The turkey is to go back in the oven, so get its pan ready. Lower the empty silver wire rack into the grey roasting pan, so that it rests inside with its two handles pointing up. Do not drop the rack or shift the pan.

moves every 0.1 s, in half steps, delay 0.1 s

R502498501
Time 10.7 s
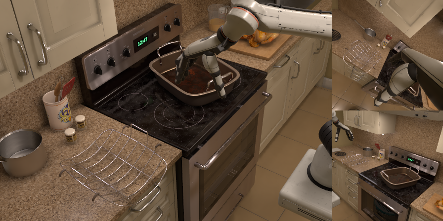C536 R515671516500600499420500560136t521485675i530648677m506649678r482650673l460647646e642640512

R495508497t500506501i500494501m500494500r500494500l500496502
R485524490501500503500t500511501i500489501m500488500r500488500l500492504
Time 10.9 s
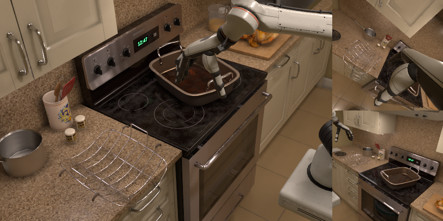C536 R514673516499600500420500560135t521488676i530644678m506646678r482646673l460644647e642640512

R475540483505500504500t500508501i500493501m500488500r500488500
R466550479507500508500t500506500i500496500m500495500r500495500
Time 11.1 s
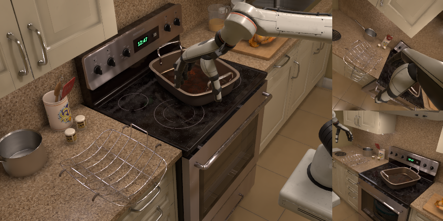C536 R510678514498600502420497560123t521494677i530639678m506637678r482638673l460640650e641640512

R458564473507500512500t500503501r500498500l501497502
R451576469508502515500t500510501i500494500m500499500
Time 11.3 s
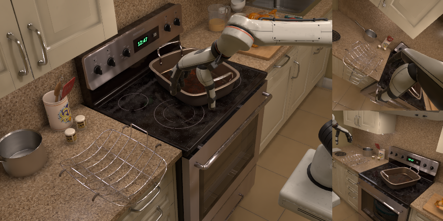C536 R505685510493600505420491560120t521497677i530637678m506638678r482637673l460638650e639640512

R448584466510502516500t500501500i500501500m500499500l500502499
R447588467512500517500t500507501i500498501m500497500l500499500
